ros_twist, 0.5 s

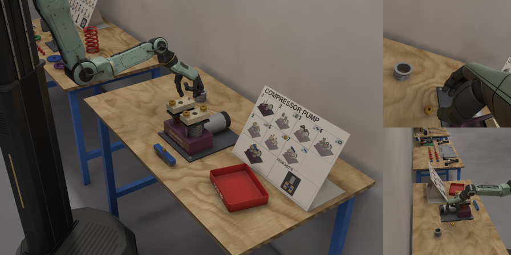R 438 405 125, 0 1 -100, 95 30 0, 38, tips 20 28 149, 31 84 150, 8 85 150, -14 49 79. Base. Camera 1029 -1315 1103, -27 80 -54, 95 31 -1

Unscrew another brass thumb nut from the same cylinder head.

twist: {linear: {x: -0.002, y: -0.071, z: 0.182}, angular: {x: 0.01, y: 0.00, z: -0.71}}
gripper: {position: 0.038}
thumb: {thumb_x: 0.000, thumb_y: 0.000, thumb_z: 0.000}
index: {index_x: 0.000, index_y: 0.000, index_z: 0.000}
middle: {middle_x: 0.000, middle_y: 0.000, middle_z: 0.000}
ring: {ring_x: 0.000, ring_y: 0.000, ring_z: 0.000}
cmd_vel: {linear: {x: 0.000, y: 0.000}, angular: {z: 0.000}}
